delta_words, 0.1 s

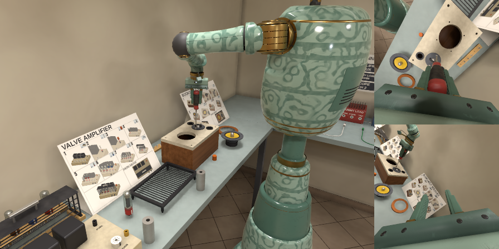R 532 257 1639, -99 16 -1, -13 -81 58, 42. L 49 437 1312, 0 100 0, -99 0 14, 29. Base. Camera 735, 0 40 92, 100 0 0

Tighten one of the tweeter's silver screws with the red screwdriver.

R right 0 L left 1 up 1 near 1 ccw 30 close 28 B500500500
